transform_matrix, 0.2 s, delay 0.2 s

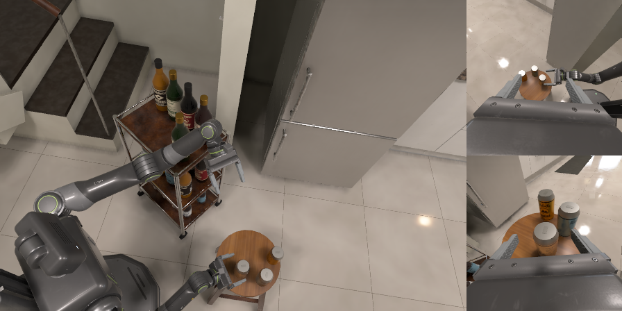R 571 -287 608, 86 -19 -47, -21 -98 0, 110. L 636 -89 1036, -11 -76 -64, -99 14 0, 92. Camera 257 -437 2060, 38 36 -85, 79 -61 10
right matrix: 0.464 -0.209 0.861 0.571 -0.097 -0.978 -0.186 -0.287 0.881 0.003 -0.474 0.608; gripper: 0.110
left matrix: -0.088 -0.990 -0.107 0.636 -0.636 0.139 -0.759 -0.089 0.767 0.002 -0.642 1.036; gripper: 0.092

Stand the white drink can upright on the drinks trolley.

right matrix: 0.457 -0.209 0.864 0.589 -0.099 -0.978 -0.184 -0.295 0.884 -0.001 -0.468 0.556; gripper: 0.082
left matrix: -0.088 -0.990 -0.108 0.636 -0.636 0.139 -0.759 -0.089 0.766 0.002 -0.642 1.036
